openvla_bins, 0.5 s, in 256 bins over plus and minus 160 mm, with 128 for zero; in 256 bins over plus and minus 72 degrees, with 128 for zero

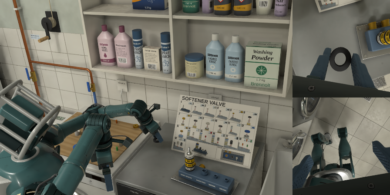R -131 267 1156, 9 89 45, 20 43 -88, 110. L 55 191 1622, 43 69 59, 51 35 -78, 38. Base. Camera 1092, -9 -89 -45

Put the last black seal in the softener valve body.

128 128 128 128 128 128 255 204 131 82 128 126 127 81 128 128 128
